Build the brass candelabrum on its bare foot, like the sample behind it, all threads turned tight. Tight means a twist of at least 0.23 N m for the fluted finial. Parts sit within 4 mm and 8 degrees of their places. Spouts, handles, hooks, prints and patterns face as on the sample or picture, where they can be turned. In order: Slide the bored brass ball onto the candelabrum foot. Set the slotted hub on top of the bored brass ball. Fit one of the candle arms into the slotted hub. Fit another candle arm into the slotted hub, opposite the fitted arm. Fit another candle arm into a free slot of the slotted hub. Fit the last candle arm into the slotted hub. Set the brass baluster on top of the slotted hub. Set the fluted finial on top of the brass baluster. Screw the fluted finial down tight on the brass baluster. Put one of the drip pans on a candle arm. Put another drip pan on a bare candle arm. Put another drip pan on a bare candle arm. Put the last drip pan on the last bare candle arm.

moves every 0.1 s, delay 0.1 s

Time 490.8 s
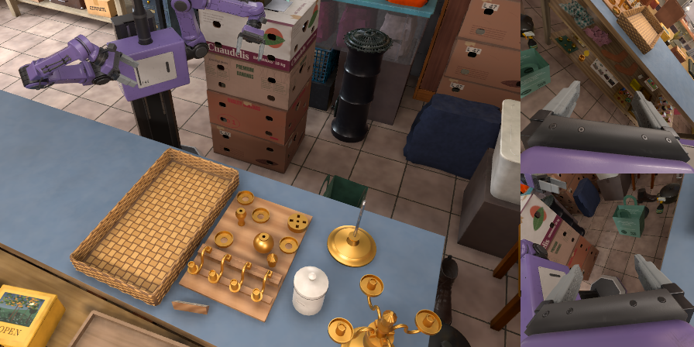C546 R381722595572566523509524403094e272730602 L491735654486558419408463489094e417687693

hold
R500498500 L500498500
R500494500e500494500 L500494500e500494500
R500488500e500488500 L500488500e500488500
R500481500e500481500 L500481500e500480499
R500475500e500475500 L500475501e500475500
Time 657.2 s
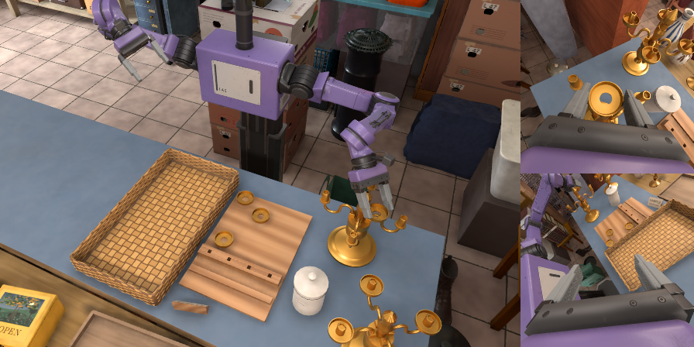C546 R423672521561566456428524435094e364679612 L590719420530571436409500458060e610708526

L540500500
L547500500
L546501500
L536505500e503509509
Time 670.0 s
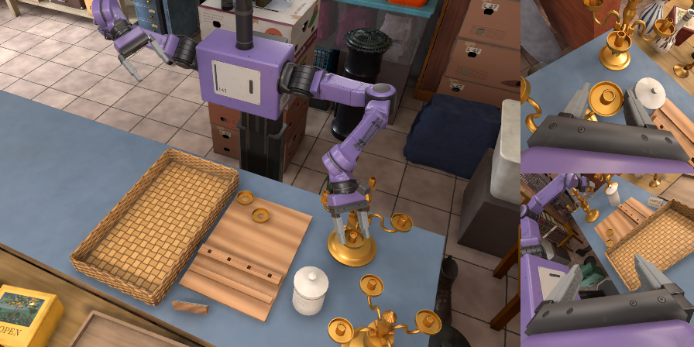C546 R423672521561566456428524435094e364679612 L571730405520571432404500472060e602693515

hold
L500501500501500500516
hold
L500500500
hold
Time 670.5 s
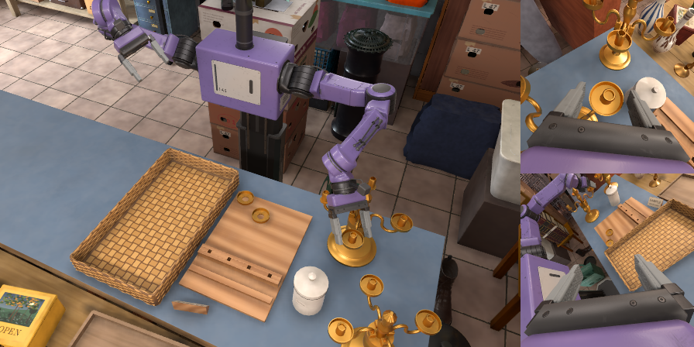C546 R423672521561566456428524435094e364679612 L571730405520571433404500472076e602693515

L499495503
L498488507
L492480515
L483474525501502500500
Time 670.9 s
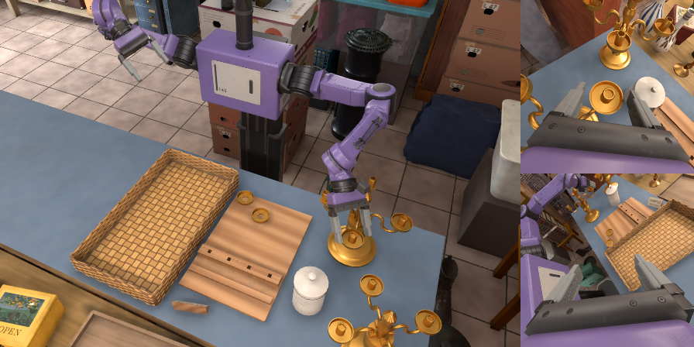C546 R423672521561566456428524435094e364679612 L571729406520571433404500472076e602693515

L470481531502504500500
L456498533504506501500
L445517531505508501500
L439529530506509501500
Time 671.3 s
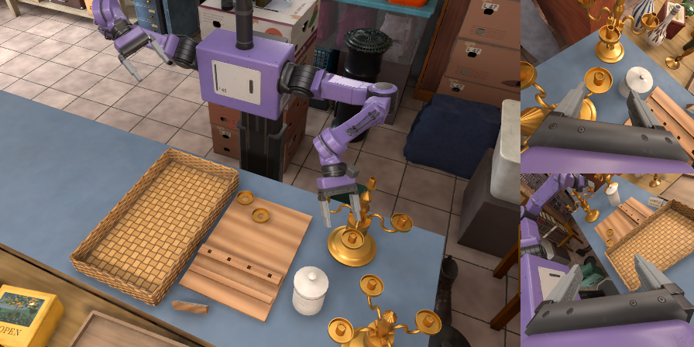C546 R423672521561566456428524435094e364679612 L561724415517573433403500476076e604693517

L438534531507510501500
L440535534507510501500
L443535538507510501500
L445535542507511501500
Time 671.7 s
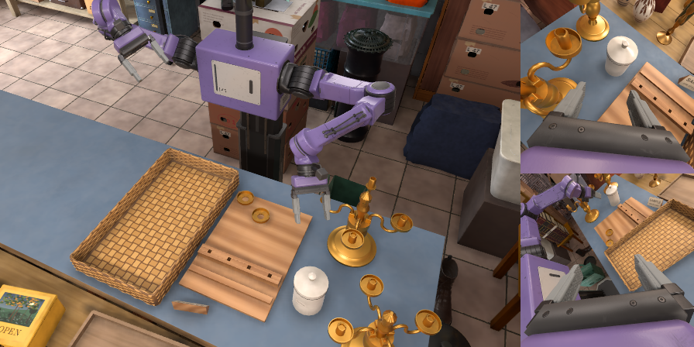C546 R423672520561566456428524435094e364679612 L542734425510577437401501486076e601690514

L448536546507511501500
L451536549507511501500
L453535551506510501500
L456535553506510501500
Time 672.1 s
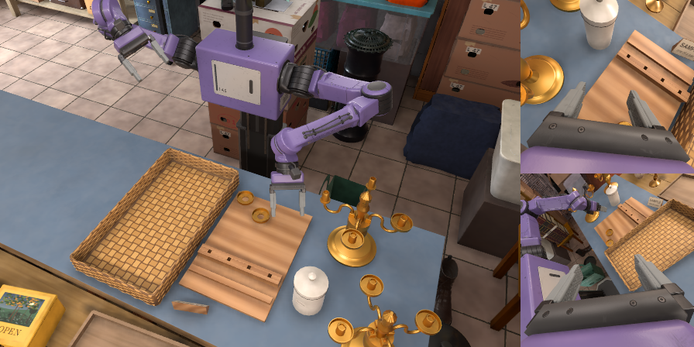C546 R423672521561566456428524435094e364679612 L526745439503581442400501497076e598688511

L458533554506510500500
L462532552507510500500
L468527546506508500500
L476522536505507501500
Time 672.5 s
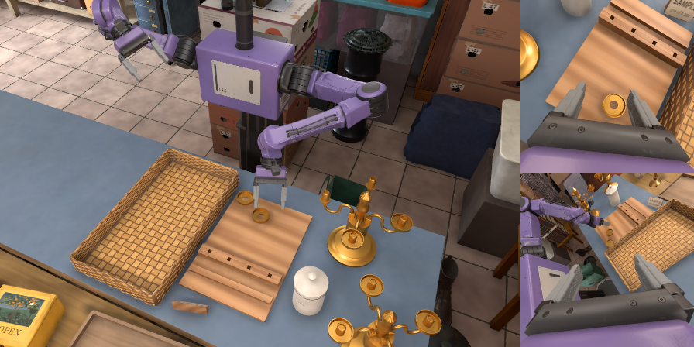C546 R423672521561566456428524435094e364679612 L513755455497585447400501508076e593686507

L484514524
L492507513
L496503506501501500500
L499501502
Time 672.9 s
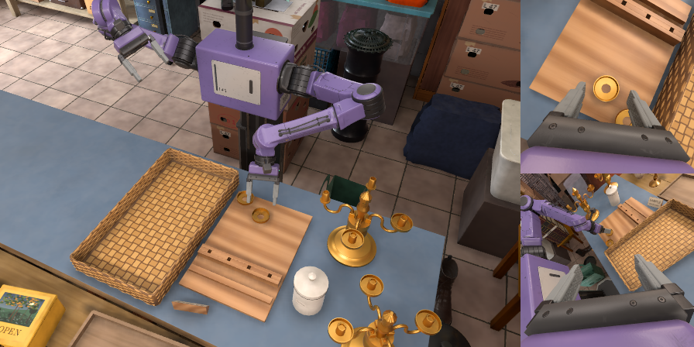C546 R423672521561566456428524435094e364679612 L507760463494586450401500512076e589686504

hold
hold
L500508497
L500517493
L499528490
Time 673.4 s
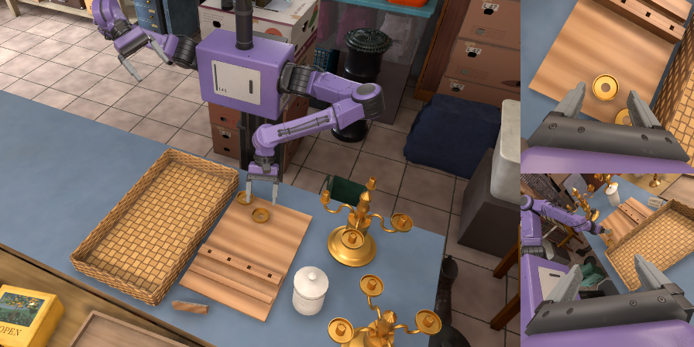C546 R423672521561566456428524435094e364679612 L507760463494587450401500512076e589686503

L499532488
L499530489
L499524492
L500515495
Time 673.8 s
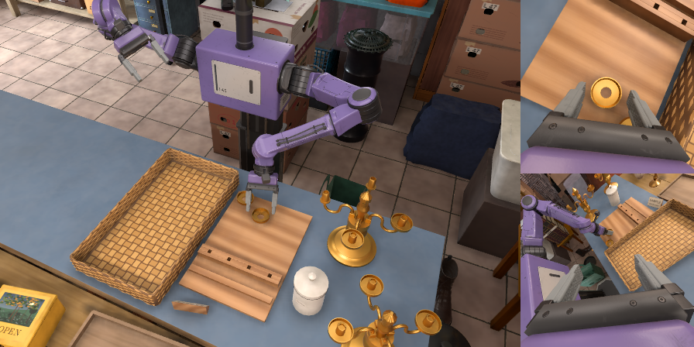C546 R423672521561566456428524435094e364679612 L507769459494587451401500512076e586688500

hold
hold
hold
hold
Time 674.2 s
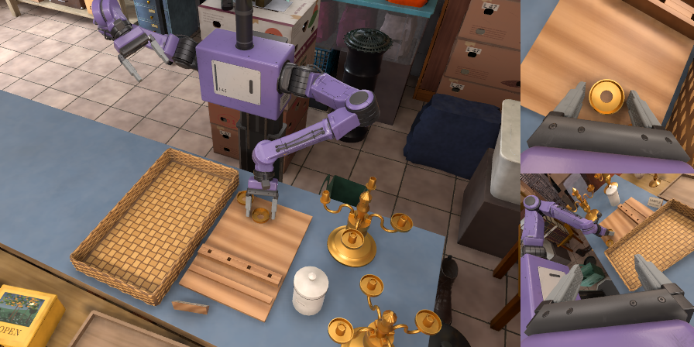C546 R423672521561566456428524435094e364679612 L507773458494587450401500512076e585689499

L500500500500500500460
L500500500500500500460
L500500500500500500460
L500500500500500500490
L500495500500500500490
L500488500500500500490
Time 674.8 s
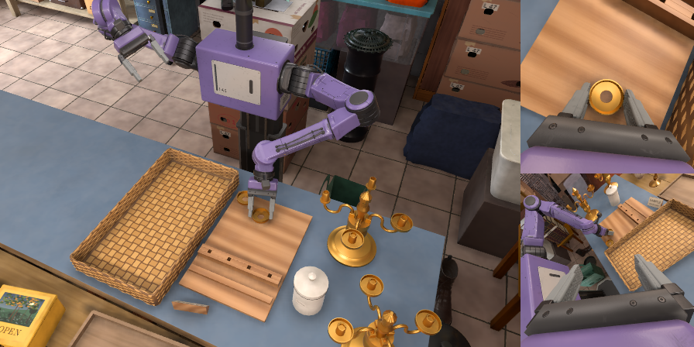C546 R423672521561566456428524435094e364679612 L507773458494587450401500512060e584689499

L501476500
L503462500
L510451499500498500500
L518444497500497500500
